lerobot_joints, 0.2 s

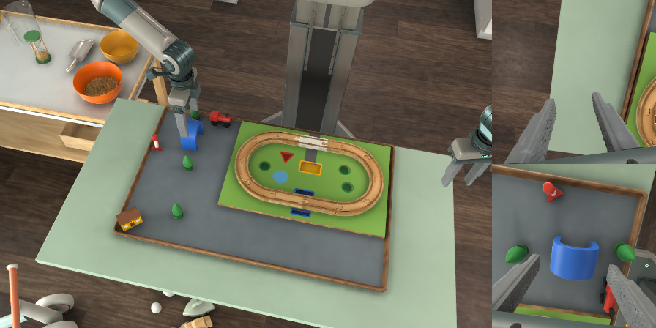R joints 56 70 -97 129 -126 68 -23, 359 -358 116, 0 0 -100, -100 -1 0, 96. L joints 88 70 -122 118 72 -61 -110, 444 419 168, 0 0 -100, 29 -96 0, 52. Torso joints 845. Base. Camera 1173 9 1203, -53 -12 -84, -22 98 -1
{"right_j1.pos": 55.7, "right_j2.pos": 70.0, "right_j3.pos": -97.5, "right_j4.pos": 129.4, "right_j5.pos": -126.3, "right_j6.pos": 68.4, "right_j7.pos": -23.0, "right_grip.pos": 75, "left_j1.pos": 88.3, "left_j2.pos": 70.1, "left_j3.pos": -121.9, "left_j4.pos": 118.4, "left_j5.pos": 71.9, "left_j6.pos": -61.2, "left_j7.pos": -110.0, "left_grip.pos": 41, "t1.pos": 845.4, "forward.pos": 0.0, "left.pos": 0.0, "turn_left.pos": 0.0}

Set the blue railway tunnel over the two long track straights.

{"right_j1.pos": 55.5, "right_j2.pos": 69.8, "right_j3.pos": -97.5, "right_j4.pos": 129.3, "right_j5.pos": -126.4, "right_j6.pos": 68.4, "right_j7.pos": -22.9, "right_grip.pos": 75, "left_j1.pos": 88.3, "left_j2.pos": 70.1, "left_j3.pos": -121.9, "left_j4.pos": 118.4, "left_j5.pos": 71.9, "left_j6.pos": -61.2, "left_j7.pos": -110.0, "left_grip.pos": 41, "t1.pos": 845.4, "forward.pos": 0.0, "left.pos": 0.0, "turn_left.pos": 0.0}
